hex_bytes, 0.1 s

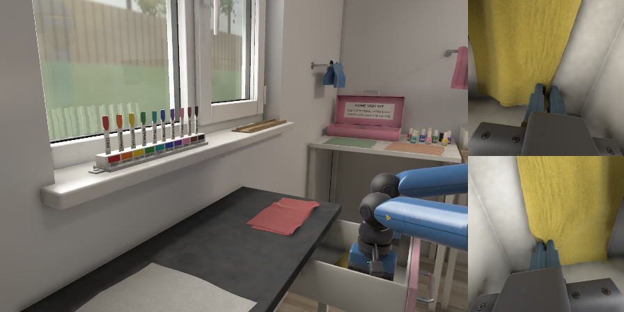R 405 498 825, 0 100 0, -87 0 50, 4. L 315 498 669, 0 100 1, 87 1 -50, 12. Base. Camera 1163, 0 23 97, 100 0 0

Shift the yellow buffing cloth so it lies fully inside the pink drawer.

7FE8157FA800800800EE98047EB7FA80A7FE7FFEE9800800800
